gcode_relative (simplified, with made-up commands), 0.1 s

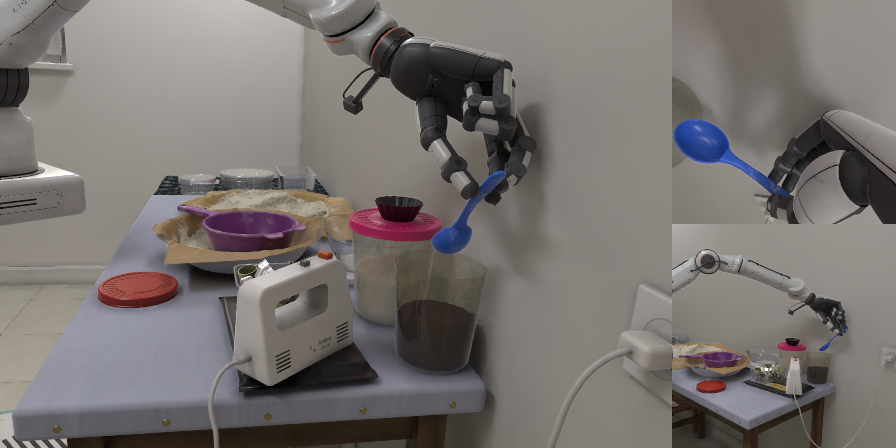R 297 -873 284, -44 -56 -70, 76 -65 5, 10, tips 21 49 176, 34 80 178, 9 81 178, -14 60 80, -31 59 73. Camera -296 -1159 395, 73 63 -26, 66 -75 5

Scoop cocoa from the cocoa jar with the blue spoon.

G91 G1 X-0.3 Y-0.4 Z0.2 A-0.4 B0.1 C-0.1 S0.0
